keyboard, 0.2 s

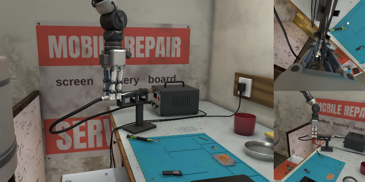R -88 161 808, -3 100 -2, 65 0 -76, 17. Camera 326, 0 18 98, 100 0 0

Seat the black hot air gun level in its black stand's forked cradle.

> f5 x7
